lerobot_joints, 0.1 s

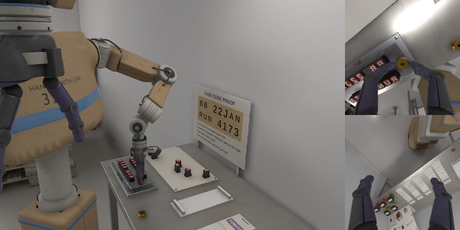R joints 160 36 -146 104 -76 48 47, 338 -372 480, 0 0 -100, 0 100 0, 126, tips 0 -74 146, 0 74 147. L joints 66 39 -119 122 -59 -38 -90, 194 257 54, 0 -1 -100, 23 -97 1, 30, tips 0 23 146, 0 -23 147. Torso joints 705. Base. Camera 580 -618 630, -26 92 -30, 96 28 0
{"right_j1.pos": 160.1, "right_j2.pos": 36.3, "right_j3.pos": -145.6, "right_j4.pos": 104.5, "right_j5.pos": -76.4, "right_j6.pos": 47.9, "right_j7.pos": 46.8, "right_grip.pos": 100, "right_thumb_x.pos": 0.0, "right_thumb_y.pos": -74.4, "right_thumb_z.pos": 146.1, "right_index_x.pos": 0.0, "right_index_y.pos": 73.7, "right_index_z.pos": 146.7, "left_j1.pos": 65.8, "left_j2.pos": 39.2, "left_j3.pos": -118.8, "left_j4.pos": 122.0, "left_j5.pos": -58.9, "left_j6.pos": -38.5, "left_j7.pos": -90.4, "left_grip.pos": 24, "left_thumb_x.pos": 0.0, "left_thumb_y.pos": 23.2, "left_thumb_z.pos": 145.8, "left_index_x.pos": 0.0, "left_index_y.pos": -23.3, "left_index_z.pos": 146.8, "t1.pos": 705.4, "forward.pos": 0.0, "left.pos": 0.0, "turn_left.pos": 0.0}

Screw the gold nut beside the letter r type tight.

{"right_j1.pos": 160.1, "right_j2.pos": 36.3, "right_j3.pos": -145.6, "right_j4.pos": 104.4, "right_j5.pos": -76.5, "right_j6.pos": 47.9, "right_j7.pos": 46.7, "right_grip.pos": 100, "right_thumb_x.pos": 0.0, "right_thumb_y.pos": -74.4, "right_thumb_z.pos": 146.1, "right_index_x.pos": 0.0, "right_index_y.pos": 73.6, "right_index_z.pos": 146.8, "left_j1.pos": 63.9, "left_j2.pos": 40.0, "left_j3.pos": -115.9, "left_j4.pos": 122.0, "left_j5.pos": -60.9, "left_j6.pos": -39.1, "left_j7.pos": -61.5, "left_grip.pos": 25, "left_thumb_x.pos": 0.0, "left_thumb_y.pos": 24.2, "left_thumb_z.pos": 145.8, "left_index_x.pos": 0.0, "left_index_y.pos": -23.5, "left_index_z.pos": 146.7, "t1.pos": 705.0, "forward.pos": 0.1, "left.pos": 0.0, "turn_left.pos": 0.0}
